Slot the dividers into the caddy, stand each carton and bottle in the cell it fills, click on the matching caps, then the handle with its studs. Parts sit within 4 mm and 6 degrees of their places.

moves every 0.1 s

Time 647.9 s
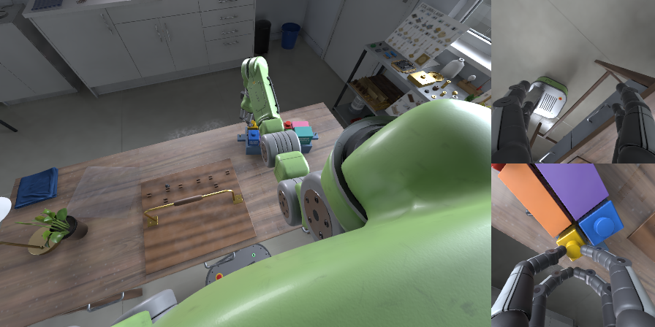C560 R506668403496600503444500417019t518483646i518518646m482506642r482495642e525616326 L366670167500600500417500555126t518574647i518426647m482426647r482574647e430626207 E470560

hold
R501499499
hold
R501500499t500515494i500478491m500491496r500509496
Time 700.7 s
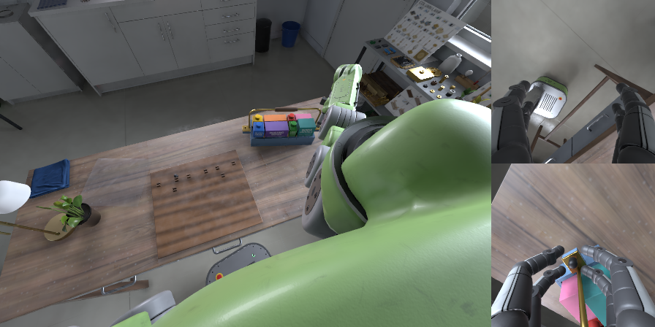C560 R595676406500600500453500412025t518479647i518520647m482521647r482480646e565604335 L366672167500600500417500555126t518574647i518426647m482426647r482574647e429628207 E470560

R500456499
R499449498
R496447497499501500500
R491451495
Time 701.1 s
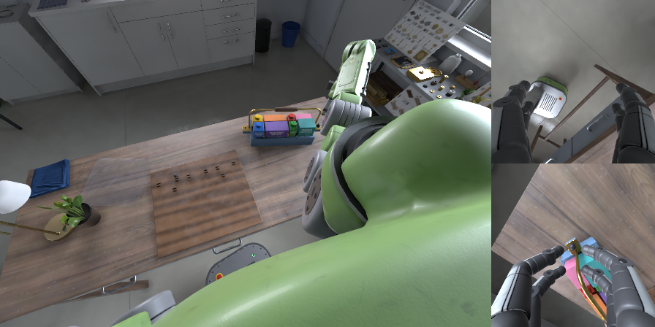C560 R594655405500600500452500412026t518479647i518521647m482521647r482480646e564597334 L366672168500600500417500555126t518574647i518426647m482426647r482574647e429628207 E470560

R478463490499503500500
R465474486499506500500
R455486482499507501500
R449495480499507501500
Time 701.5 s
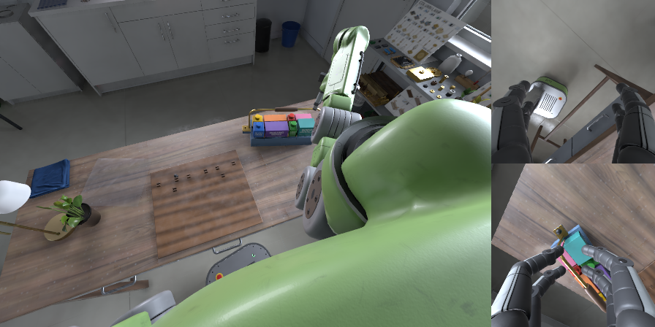C560 R578646399500600501445501417026t518479647i518521647m482521647r482480646e556597328 L366672168500600500417500555126t518574647i518426647m482426647r482574647e429628207 E470560

R448501479499508501500
R448504479499508501500
R448506479499508501500
R449506479499508501500
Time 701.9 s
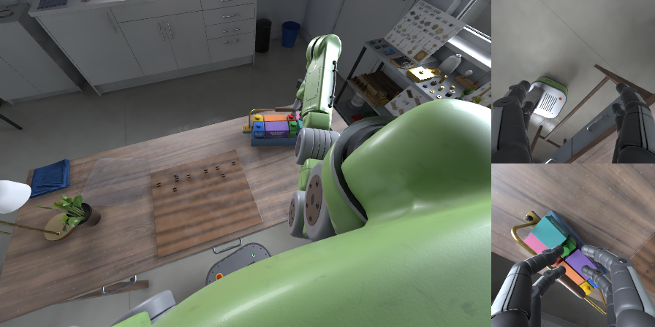C560 R556648391500600501435501424026t518479647i518521647m482521647r482480646e546605319 L366672168500600500417500555126t518574647i518426647m482426647r482574647e429628207 E470560

R448507479499508501500
R448508480499508500500
R449508480499508500500
R449509479499507501500
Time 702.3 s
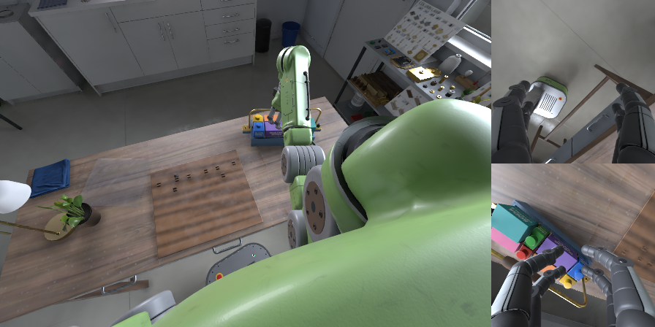C560 R536651384501600501428501431026t518479647i518521647m482521647r482480646e536611310 L366672168500600500417500555126t518574647i518426647m482426647r482574647e429628207 E470560

R450510480499507501500e484508484 Le500501500
R449511480499508501500e484508486
R450510480500508501500e485509487
R451511480500508501500
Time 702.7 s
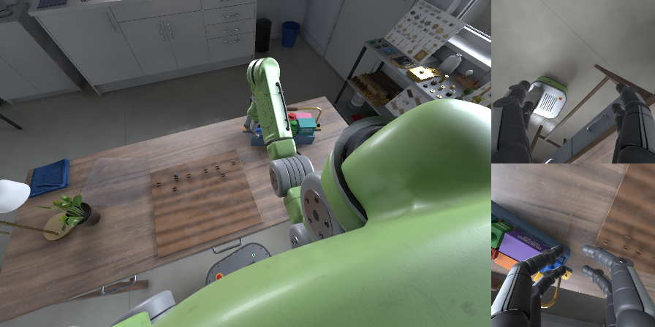C560 R511655375501600501419501441026t518479647i518521647m482521647r482480646e529614304 L366671168500600500417500555126t518574647i518426647m482426647r482574647e429628207 E470560

R451512480499507501500
R451513480499507501500
R451514481500508501500
R451514481500508501500
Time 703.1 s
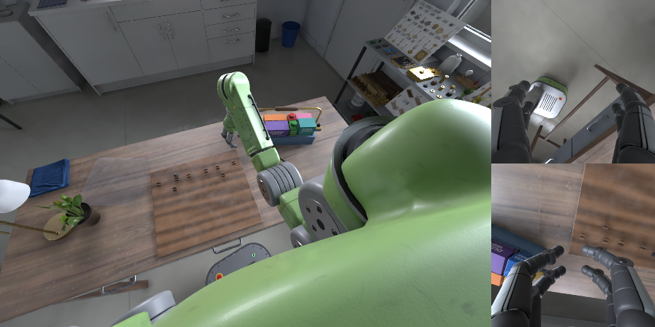C560 R490661367501600500413501451026t518479647i518521647m482521647r482480646e523619301 L366671168500600500417500555126t518574647i518426647m482426647r482574647e429628207 E470560

R452515481500507501500
R453515481500507501500
R453516481500507501500
R452516481500507501500
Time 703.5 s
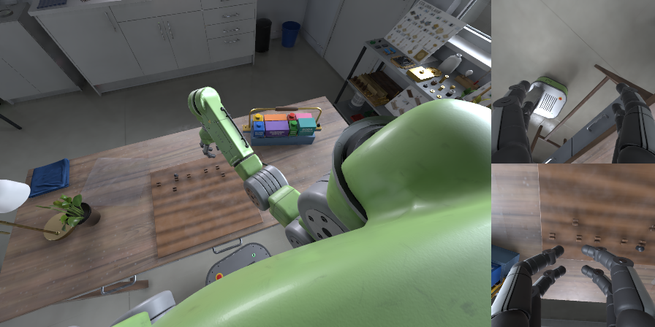C560 R468668359501600500408501460026t518479647i518521647m482521647r482480646e514624300 L366671168500600500417500555126t518574647i518426647m482426647r482574647e430628207 E470560

R452517481500507501500
R453517481501507502500
R453518482501508502500
R453518482500508501500
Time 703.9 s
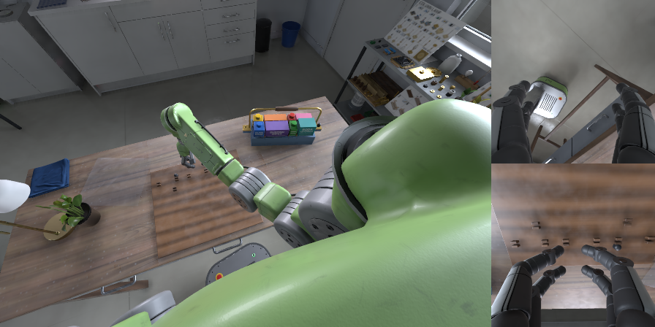C560 R447676351501600500404501471026t518479647i518521647m482521647r482480646e504628300 L366671168500600500417500555126t518574647i518426647m482426647r482574647e430628207 E470560

R454519482500507501500
R455519483500507502500
R460517485500506502500
R466515487501505502500
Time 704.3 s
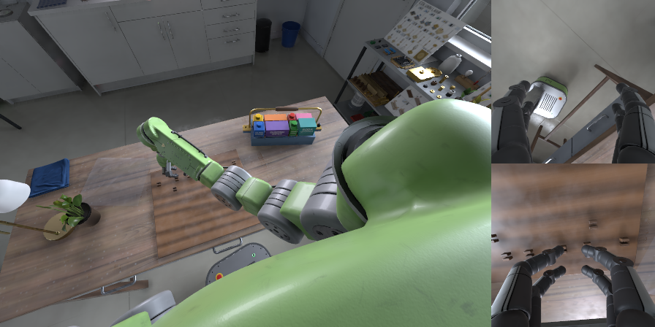C560 R429684344501600499402501481026t518479647i518521647m482521647r482480646e493626301 L366671168500600500417500555126t518574647i518426647m482426647r482574647e430628207 E470560

R476515490501504502500
R486513494
R495508498500501501500
hold
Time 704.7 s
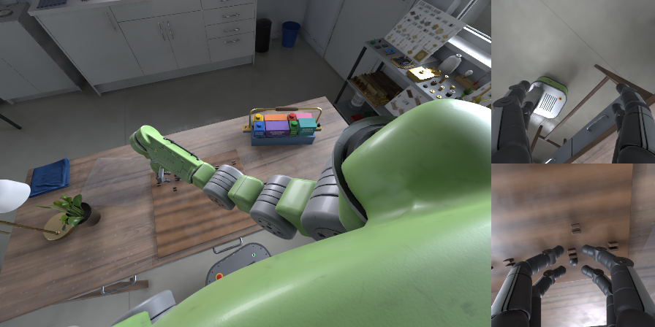C560 R423689342501600500401501484026t518479647i518521647m482521647r482480646e488625301 L367671168500600500417500555126t518574647i518426647m482426647r482574647e430628207 E470560

hold
R501499500
R501499500
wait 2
R502499500
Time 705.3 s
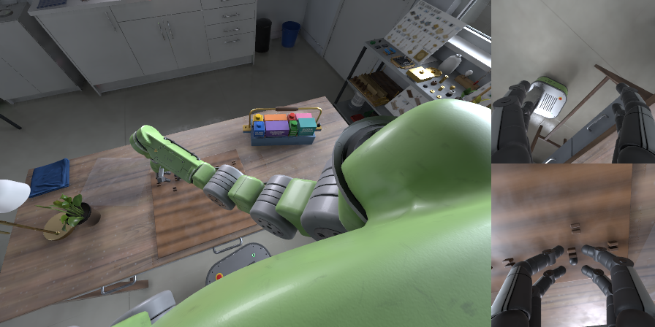C560 R423689342500600500401500484026t518479647i518521647m482521647r482480646e488625301 L367671168500600500417500555126t518574647i518426647m482426647r482574647e430628207 E470560

R503500501
hold
hold
hold
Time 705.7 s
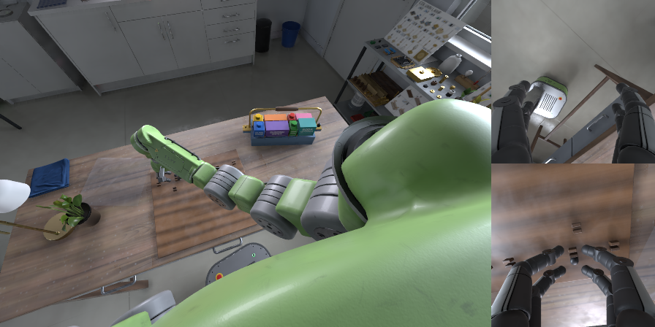C560 R423689342500600500401500484026t518479647i518521647m482521647r482480646e488625301 L366671168500600500417500555126t518574647i518426647m482426647r482574647e430628207 E470560

R500507499
R500515498
R500516498
R501513499
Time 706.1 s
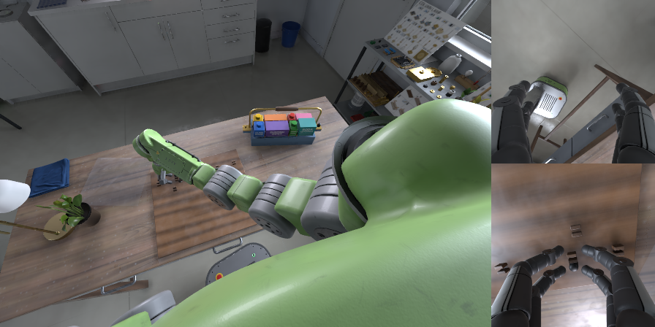C560 R423694342501600500401501484026t518479647i518521647m482521647r482480646e488625301 L367671168500600500417500555126t518574647i518426647m482426647r482574647e430628207 E470560

R501507500
hold
hold
R502499499t500503500i500497500m500497500r500502500
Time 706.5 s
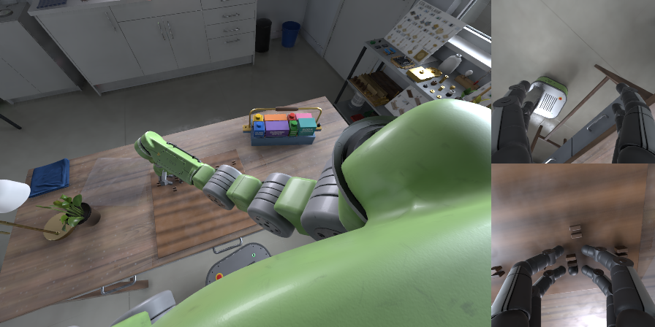C560 R422696342500600500401500484026t518479647i518521647m482521647r482480646e487625301 L367671168500600500417500555126t518574647i518426647m482426647r482574647e430628207 E470560

Rt500505500i500495500m500495500r500504500
Rt500505500i500495500m500495500
Rt500504500i500496500m500496500r500504500
Rt500506498i500492497m500492497r500508498
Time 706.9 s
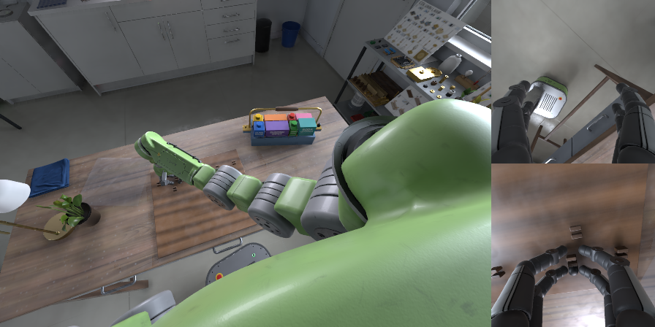C560 R423696342500600500401500484015t518485647i518516647m482516647r482484646e488625301 L367671168500600500417500555126t518574647i518426647m482426647r482574647e430628207 E470560

Rt500501500i500498500m500498500r500501500
Rt500503499i500495498m500494498r500505498
R501496500t500507497i500490496m500487495r500512495
R501491500t500499501i500502501m500499500r500501501
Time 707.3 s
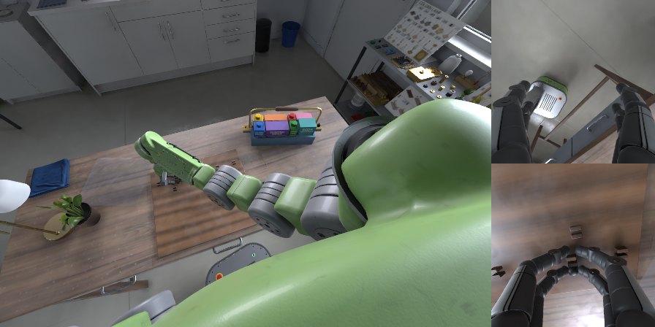C560 R422696342500600500401500484003t518490645i518509644m482514646r482485646e488625301 L367671168500600500417500555126t518574647i518426647m482426647r482574647e430628207 E470560

R501483500t500496502
R502479499
R501484499
R502494499500500500500m500499500r500503499
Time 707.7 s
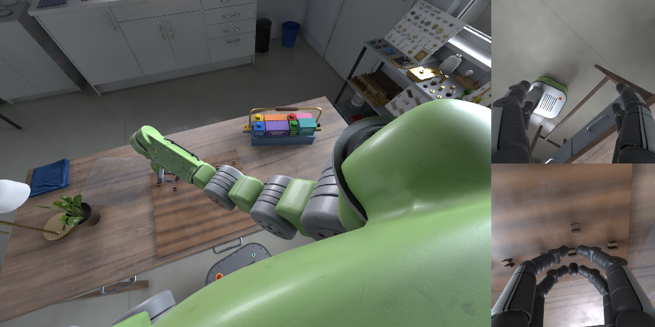C560 R422689342500600500401500484011t518486647i518513646m482515647r482484648e488625300 L367671168500600500417500555126t518574647i518426647m482426647r482574647e430628207 E470560

hold
hold
Rr500503499
hold
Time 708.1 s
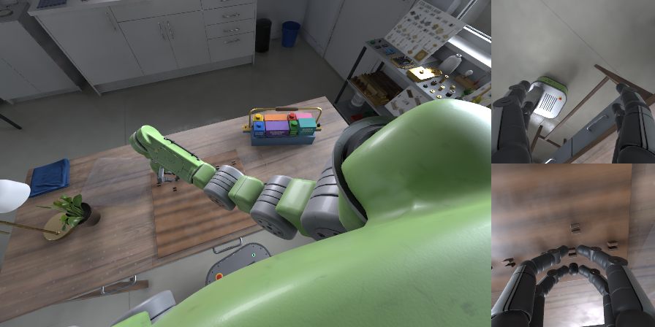C560 R423689342500600500401500484012t518486647i518514646m482515647r482485647e488625300 L367671168500600500417500555126t518574647i518426647m482426647r482574647e430628207 E470560

R506496504500502500500m500498499
R513489510500507500500r500503499
R522482518500512500500m500497499
R530478524500516500500
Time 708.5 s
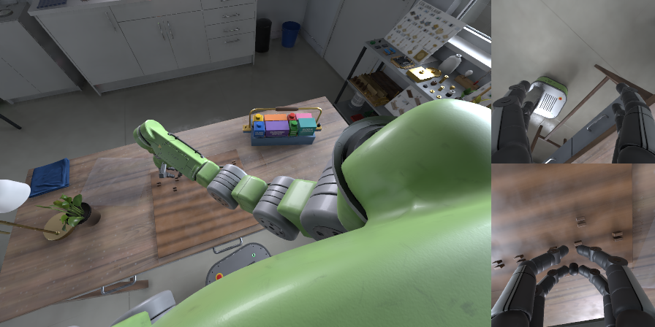C560 R428685346500600500400500493012t518486647i518514646m482515647r482485647e491626302 L367671168500600500417500555126t518574647i518426647m482426647r482574647e430628207 E470560

R534476527500518500500
R535477528500519500500
R535478529500519499500m500496499r500503498
R535480529500519499500
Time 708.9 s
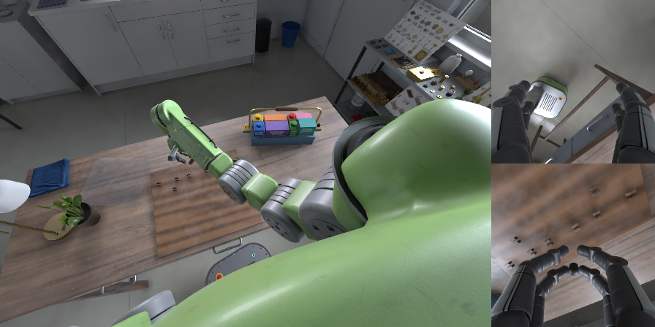C560 R442675358499600500402499521012t518486647i518514646m482515647r482485647e498626306 L366671168500600500417500555126t518574647i518426647m482426647r482574647e430628207 E470560

R535482528500519499500
R536484528500519500500r500503499
R535485529500519500500m500496499
R535487529500519499500
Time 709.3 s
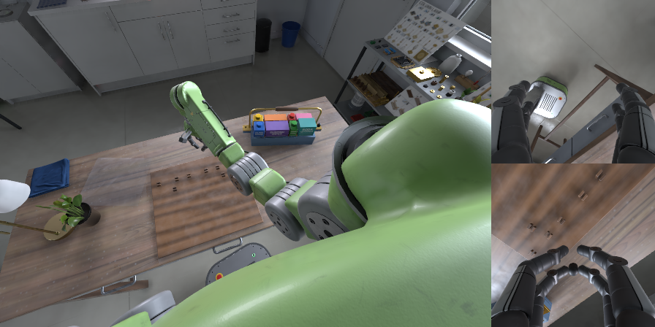C560 R456668370499600500412499548012t518486647i518514646m482515647r482485646e504624311 L366671168500600500417500555126t518574647i518426647m482426647r482574647e430628207 E470560

R535488529500519499500
R535491528500519500500
R535493528500519500500
R535494528500518500500r500504500
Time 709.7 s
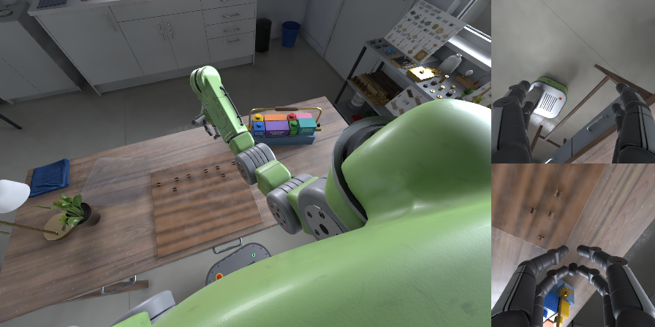C560 R471664382500600500429500571012t518486647i518514646m482515647r482485646e509622318 L366671168500600500417500555126t518574647i518426647m482426647r482574647e430628207 E470560

R535496528500518500500
R535498528500519499500m500496498e513489516 Le500501500
R535502528501519499500e513491517
R535508528501519500500e513496517 Le501498501
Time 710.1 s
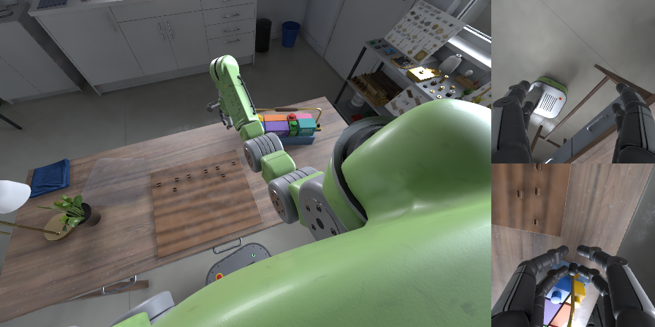C560 R486664395500600500452500588012t518486647i518514646m482514646r482485647e514618325 L366671167500600500417500556126t518574647i518426647m482426647r482574647e429628207 E470560

R531516524500516500500m500496499r500505498e512498513
R525521520501513500500e510499510
R517525513501509500500
R509523506501505500500
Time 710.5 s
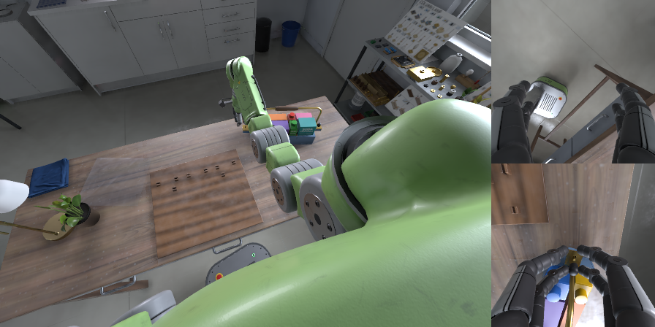C560 R496672403500600499471501596012t518486647i518514647m482515647r482486647e518617330 L366670167500600500417500555126t518574647i518426647m482426647r482574647e429627207 E470560

R503517501
Rm500495498
Rr500504498
R500499499
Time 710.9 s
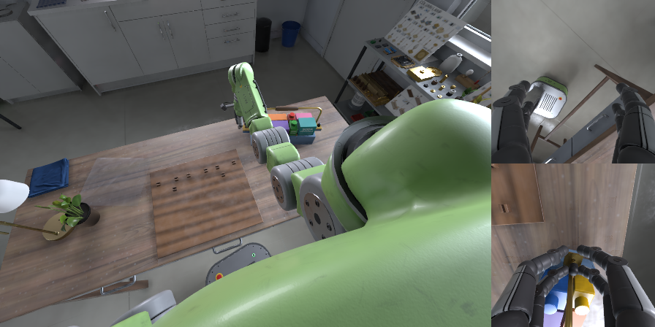C560 R497676404500600500472500596012t518486647i518514646m482515647r482486647e519618330 L366671167500600500417500555126t518574647i518426647m482426647r482574647e430627207 E470560

Rm500495499
hold
hold
R500501498
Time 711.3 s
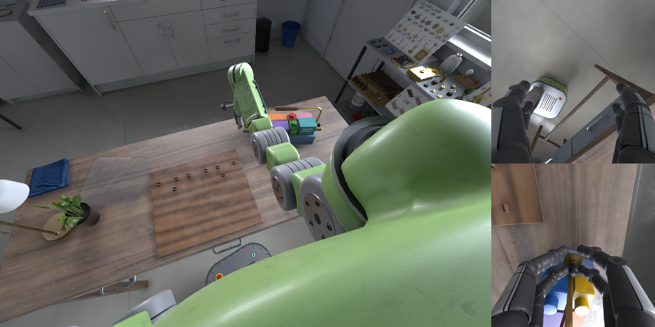C560 R497676404500600500472500596012t518486647i518514646m482515647r482485646e519618330 L366671167500600500417500555126t518574647i518426647m482426647r482574647e430627207 E470560

R499503498
R500503498r500505498
R501502499
R501503499m500494498
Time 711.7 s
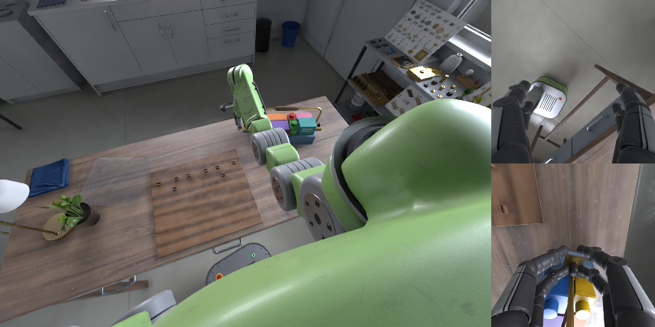C560 R497678404500600500472500596012t518486647i518514646m482515647r482486646e519619330 L366671167500600500417500555126t518574647i518426647m482426647r482574647e430627207 E470560

R501504499r500505499
R501504499
R501504499
R501503499
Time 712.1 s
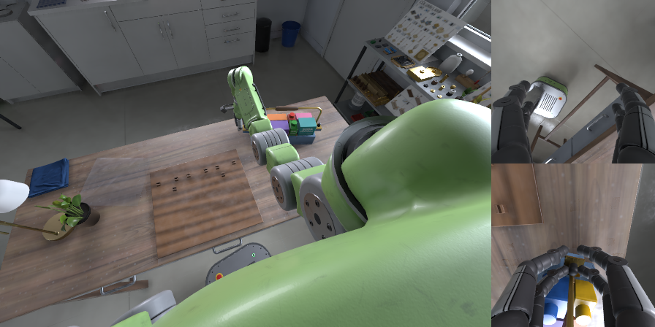C560 R496680404500600500472500596012t518486647i518514646m482514647r482485647e519619330 L366671167500600500417500555126t518574647i518426647m482426647r482574647e430627207 E470560

hold
hold
Rm500494497
hold
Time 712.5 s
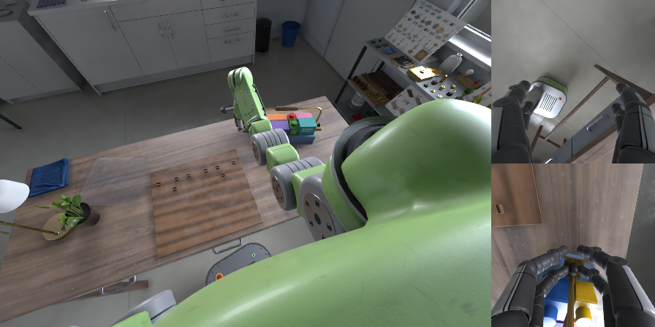C560 R496680404500600500472500596012t518486647i518514646m482514647r482485647e519619330 L366671167500600500417500555126t518574647i518426647m482426647r482574647e430627207 E470560

R500499499
Rm500495498
Rr500506498
hold
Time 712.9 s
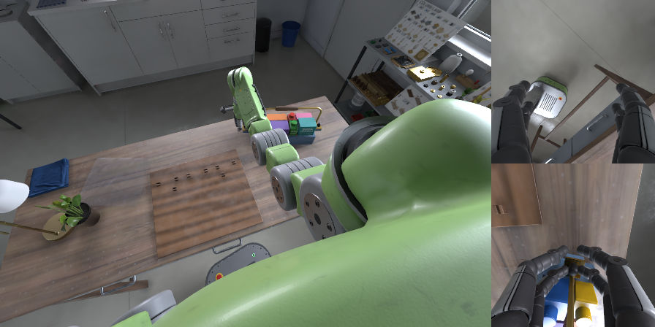C560 R496680404500600500472500596012t518486647i518514646m482514646r482485647e519619330 L366671167500600500417500555126t518574647i518426647m482426647r482574647e430627207 E470560

hold
R501500499
R501501499500499501500t500497500i500503500m500497499r500503498
Rt500495500i500505500m500500499r500500498
R501500499500500500500m500501499
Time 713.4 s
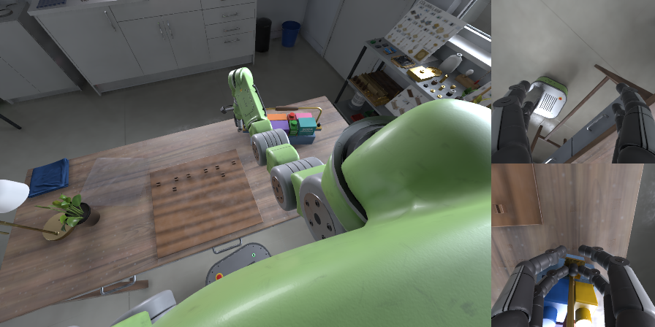C560 R496681404500600500471500596019t518482647i518517646m482515646r482485646e519620330 L366671167500600500417500555126t518574647i518426647m482426647r482574647e430627207 E470560

Rm500501499r500499499
R501499500m500501500
R501494500m500502500r500498500
R501489499m500502501r500497501
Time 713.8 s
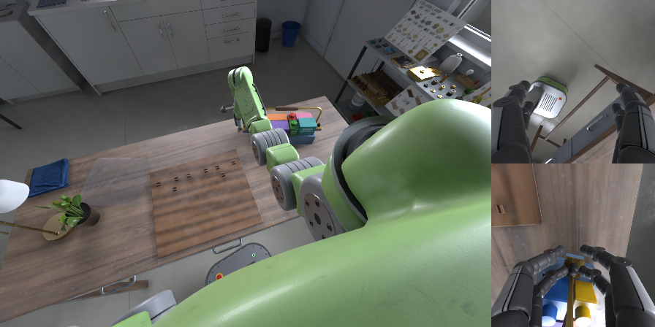C560 R496680404500600500471500596022t518481647i518519647m482517646r482484645e519619330 L366671167500600500417500555126t518574647i518426647m482426647r482574647e430627207 E470560

R501488499m500502501
R501490499
R501493500r500499501
hold
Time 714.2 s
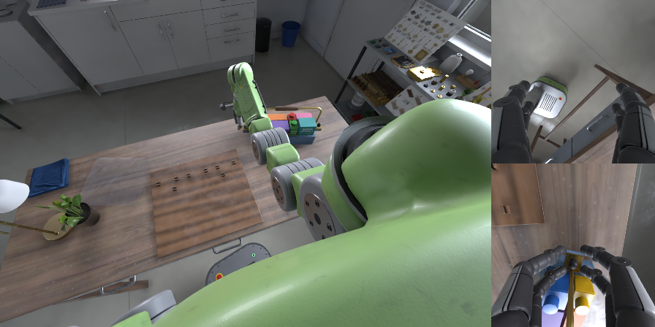C560 R496676404500600500471500596022t518481647i518519647m482518646r482481647e519618330 L366671168500600500417500555126t518574647i518426647m482426647r482574647e430627207 E470560

R501499499
Rt500503500i500497500m500498500r500503500
Rt500505500i500495500m500495500r500505500
Rt500505500i500495500r500505500
Rt500505500i500495500m500495500r500505500
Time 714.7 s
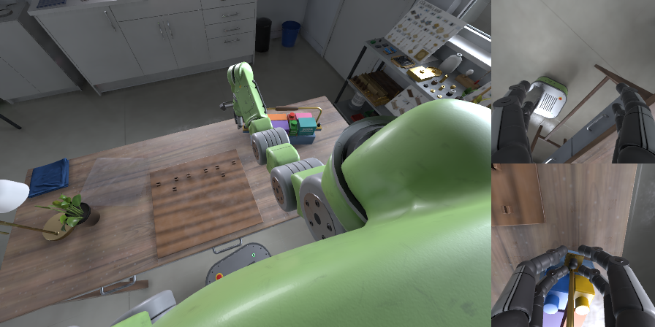C560 R496676404500600500471500596013t518486647i518515647m482515647r482485647e519618330 L366671167500600500417500555126t518574647i518426647m482426647r482574647e430627207 E470560

Rt500505500i500495500m500495500r500505500
Rt500505500i500495500m500495500r500505500
Rt500505500i500495500m500495500r500506500
Rt500505500i500495500m500495500r500506500
